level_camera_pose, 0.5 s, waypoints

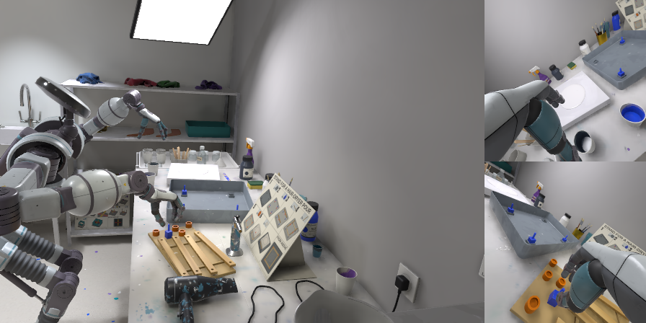R -250 670 1415, 17 98 12, 77 -21 61, 33, tips 21 31 153, 30 84 154, 5 85 154. L -499 514 2199, 0 100 0, -99 0 -12, 119, tips 21 14 152, 30 -130 154, 6 -130 154. Base. Camera 1560, 2 27 96, 100 -8 0
R438668604517598512577479561033t500500500i500500500m500500500 L375628800500600500401500488119t500500500i500500500m500500500 B500500500

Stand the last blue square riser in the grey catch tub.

R437673603516598512577480561035t500499500i500501500 L376628800500600501401500488119
